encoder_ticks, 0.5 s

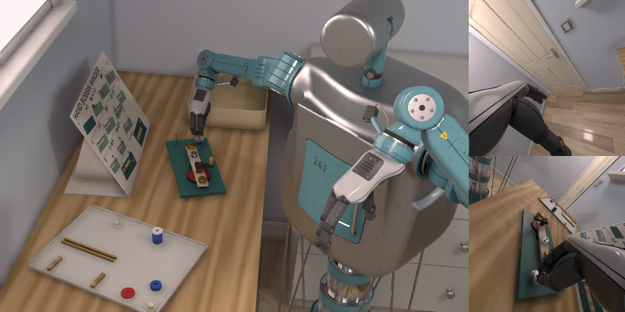R joints -47 42 72 46 99 -93 -115, -16 -673 64, 1 0 -100, 89 46 0, 3, tips 14 36 124, 24 53 125, 6 55 125. L joints 107 55 -51 116 84 -111 54, 426 266 504, 0 0 -100, -100 0 0, 96, tips 15 12 123, 21 -106 124, 4 -106 125. Torso joints 342. Base. Camera 1133 766 1188, -56 -62 -55, -76 65 5
1513,2527,2865,2573,3174,993,739,3,14,36,124,24,53,125,6,55,125,3261,2679,1463,3363,2999,786,2663,96,15,12,123,21,-106,124,4,-106,125,342,0,0,2048

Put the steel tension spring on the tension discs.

1534,2535,2847,2538,3166,1001,715,0,15,45,121,22,48,123,6,49,122,3261,2679,1463,3363,2999,786,2663,96,15,12,123,21,-106,124,4,-106,125,342,0,0,2048
